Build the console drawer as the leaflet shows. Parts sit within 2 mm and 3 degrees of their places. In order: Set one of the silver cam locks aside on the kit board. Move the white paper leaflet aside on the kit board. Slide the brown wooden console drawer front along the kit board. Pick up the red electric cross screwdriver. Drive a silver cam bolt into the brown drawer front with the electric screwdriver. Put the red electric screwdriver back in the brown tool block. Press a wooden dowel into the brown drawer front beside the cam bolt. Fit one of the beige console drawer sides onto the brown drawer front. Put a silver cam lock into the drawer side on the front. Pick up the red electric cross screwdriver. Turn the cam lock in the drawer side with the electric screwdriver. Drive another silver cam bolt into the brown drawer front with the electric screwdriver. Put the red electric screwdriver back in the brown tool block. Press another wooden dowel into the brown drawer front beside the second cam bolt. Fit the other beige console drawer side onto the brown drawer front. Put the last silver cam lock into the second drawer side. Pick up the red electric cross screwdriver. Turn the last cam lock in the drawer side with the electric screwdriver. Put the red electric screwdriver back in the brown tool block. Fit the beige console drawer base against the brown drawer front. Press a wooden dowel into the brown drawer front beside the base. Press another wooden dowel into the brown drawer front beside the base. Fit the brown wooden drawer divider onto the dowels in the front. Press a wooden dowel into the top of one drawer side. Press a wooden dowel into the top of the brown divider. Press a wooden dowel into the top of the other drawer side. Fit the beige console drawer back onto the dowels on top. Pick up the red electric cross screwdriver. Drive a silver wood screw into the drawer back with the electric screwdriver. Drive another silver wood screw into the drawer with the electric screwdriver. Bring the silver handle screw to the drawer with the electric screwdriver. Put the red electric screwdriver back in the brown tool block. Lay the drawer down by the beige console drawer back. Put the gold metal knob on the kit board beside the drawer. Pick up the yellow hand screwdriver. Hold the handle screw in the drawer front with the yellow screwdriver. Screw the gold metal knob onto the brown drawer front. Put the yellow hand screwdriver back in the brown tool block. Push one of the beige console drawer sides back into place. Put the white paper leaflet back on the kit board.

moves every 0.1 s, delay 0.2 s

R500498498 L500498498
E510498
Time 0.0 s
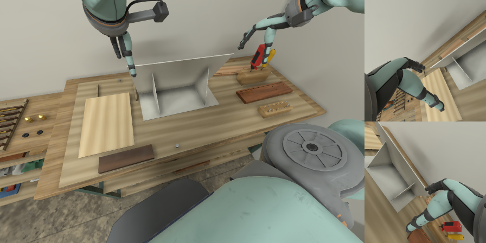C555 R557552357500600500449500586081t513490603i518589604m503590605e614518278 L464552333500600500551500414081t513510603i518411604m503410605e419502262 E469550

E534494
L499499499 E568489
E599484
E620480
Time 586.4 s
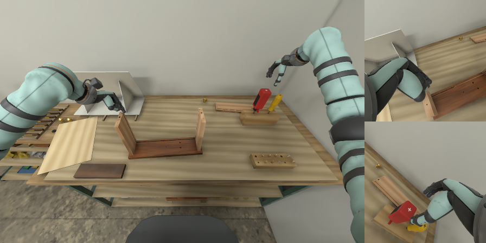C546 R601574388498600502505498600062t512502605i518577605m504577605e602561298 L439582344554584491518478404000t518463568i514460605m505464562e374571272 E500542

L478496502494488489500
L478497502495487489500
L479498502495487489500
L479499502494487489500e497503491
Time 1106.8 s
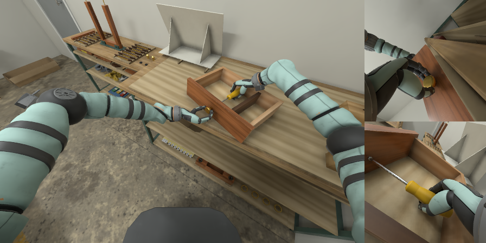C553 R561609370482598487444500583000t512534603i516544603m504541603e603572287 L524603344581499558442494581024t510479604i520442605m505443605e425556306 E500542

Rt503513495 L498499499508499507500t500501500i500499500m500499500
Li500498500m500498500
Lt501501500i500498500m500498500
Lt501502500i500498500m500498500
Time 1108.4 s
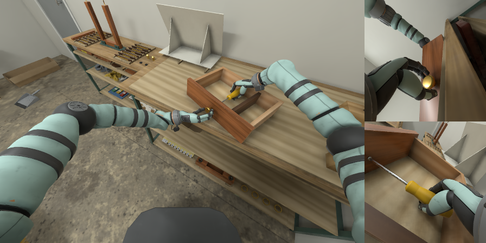C553 R561609370482598487444500583000t511534603i516543603m504541603e603572287 L524603343582501558455563563039t512486605i520435605m506435605e428573302 E500542

L499498498458499468500
L500498498457499468500
L500499498457500469500e507521490
L499499499457500469500
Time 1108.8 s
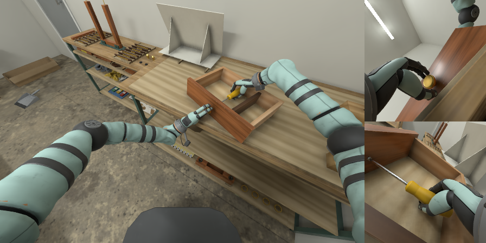C553 R561609370482598487444500583000t511534603i516543603m504541603e603572287 L524603343582500558489598515039t512486605i520435605m506435605e431584298 E500542

L499499499458499469500e504514492
L499498498458499469500
L499498498458499469500t501496500i500503500m500503500e502507495
L499498499458500470500t501494500i500505500m500505500
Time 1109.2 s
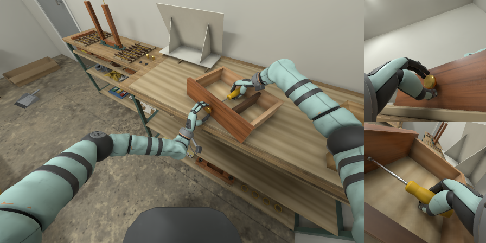C553 R561609370482598487444500583000t511534603i516543603m504541603e603572287 L524603343582500558534581452039t512486605i520435605m506435605e432591294 E500542

L500498499460500471500i500505500m500505500
L500499498469500478500t500495500i500505500m500506500
L499499499481500487500t500501500i500505500m500506500e500498501
L499498500491500494500t500498499i500501499m500501499
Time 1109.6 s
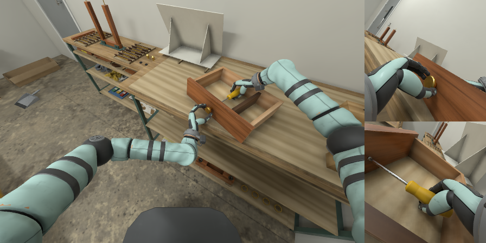C553 R561609370482598487444500583000t511534603i516543603m504541603e603572287 L524603343581499558558508419030t513482605i520440605m506440605e432595292 E500542

Lt501490498i499503499m500502498
Lt502482495i499505498m500505497
Lt502481495i499507499m499507498
L498498499503500502500t502481495i499509498m499507498
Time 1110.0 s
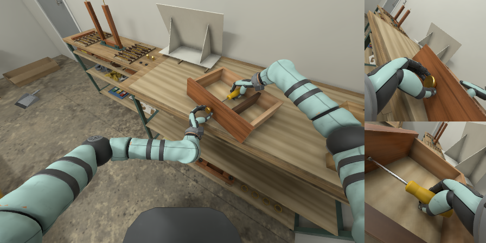C553 R561609370482598487444500583000t511534603i516543603m504541603e603572287 L524604343581500558558493419027t512481604i520442605m506443605e432594293 E500542

L498498500519500513500
R498498498 L498498500536500526500
L498498499543500531500e504496503
L499498499545500532500
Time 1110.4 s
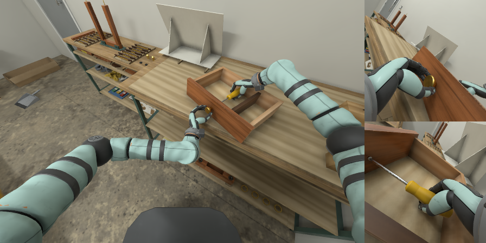C553 R561609370482598487444500583000t511534603i516543603m504541603e602572287 L524603344581500558558508419024t512479604i520442605m505444604e432594293 E500542

L499498499545500532500
L499499498546500532500e501489508
L499499498546501532500
L499498499544501532500
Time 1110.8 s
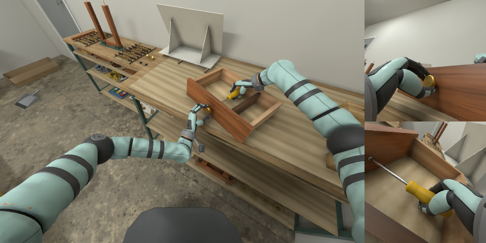C553 R561609370482598487444500583000t511534603i516543603m504541603e603572287 L524603344581500558537578449024t512479604i520442605m505444604e432592294 E500542

L499498498544500532500e497477511
L499498498544500532500
L499499498544501532500
L499499498544501532500e495466512
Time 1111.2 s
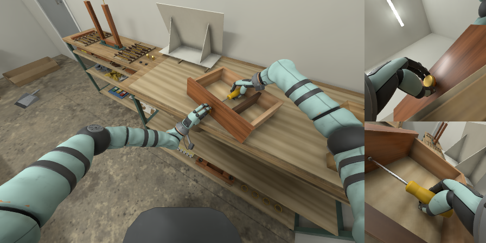C553 R561609370482598487444500583000t511534603i516543603m504541603e603572287 L524603343581500558485596522024t512478604i520441605m505443605e430581299 E500542

L499499498544500532500
L499499499544500532500t505484496m500509497
L499499499543500532500e495458509
L499499498543500532500
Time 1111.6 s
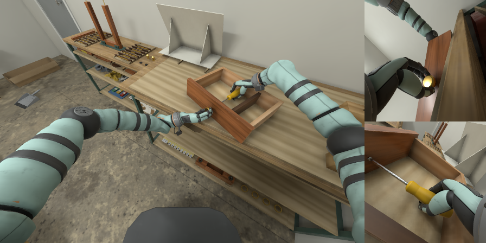C553 R561609370482597487444500583000t511534603i516543603m504541603e603572287 L524604343581500558448544573024t510478604i520442605m504442605e427566304 E500542

L499499499543500532500
R498497499 L499499499540500530500t504487497i499507499m501506498
L498499499525500519500t501495499i500502499m500502499
Lt500501500i500499500m500499500
